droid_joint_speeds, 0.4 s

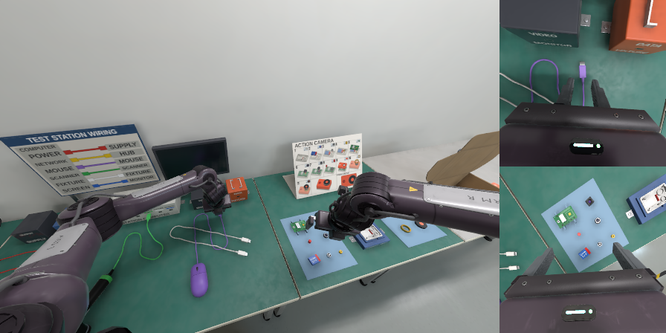R joints 109 43 -120 116 -62 -14 160, 497 -170 178, 34 0 -94, 0 -100 0, 110. L joints 58 44 -71 84 -71 -39 146, 567 260 64, 30 15 -94, 45 -89 0, 32. Torso joints 786. Base. Camera 141 18 708, 76 17 -63, 22 -98 0

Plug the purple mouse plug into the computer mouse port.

[0.00, 0.00, 0.00, -0.01, 0.00, 0.00, 0.00, 0.00, -0.01, -0.03, 0.00, -0.05, 0.02, -0.01, 0.00, 0.71, 0.000, 0.000, 0.000, 0.000]
